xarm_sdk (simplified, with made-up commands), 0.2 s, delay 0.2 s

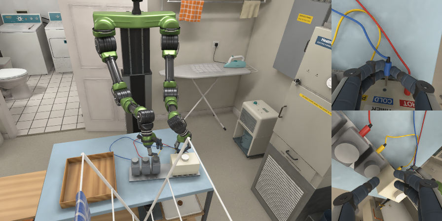R 696 4 1013, -7 44 -90, -74 58 34, 27, tips 0 -23 145, 12 21 147, -12 21 146. L 641 174 921, 0 -9 -100, 14 99 -9, 7, tips 0 14 145, 12 -11 147, -12 -11 147. Base. Camera 1575 -203 1889, -80 23 -55, 25 97 4
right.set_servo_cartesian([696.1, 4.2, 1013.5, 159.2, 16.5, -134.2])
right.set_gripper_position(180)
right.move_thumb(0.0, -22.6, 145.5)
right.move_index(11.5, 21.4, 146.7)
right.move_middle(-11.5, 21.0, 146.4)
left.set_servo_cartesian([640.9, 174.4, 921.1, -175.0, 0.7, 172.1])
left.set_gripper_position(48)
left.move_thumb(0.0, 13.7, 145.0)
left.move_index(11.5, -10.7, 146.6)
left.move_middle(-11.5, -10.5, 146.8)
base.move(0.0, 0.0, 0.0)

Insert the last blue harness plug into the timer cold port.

right.set_servo_cartesian([695.0, 2.4, 1007.7, 159.1, 16.4, -134.2])
right.set_gripper_position(177)
right.move_thumb(0.0, -22.4, 145.4)
right.move_index(11.5, 21.7, 146.8)
right.move_middle(-11.5, 21.3, 146.3)
left.set_servo_cartesian([656.9, 169.9, 919.9, -174.6, 0.7, 172.2])
left.set_gripper_position(0)
left.move_thumb(0.0, -6.4, 135.6)
left.move_index(11.5, 5.2, 140.0)
left.move_middle(-11.5, 6.7, 139.3)
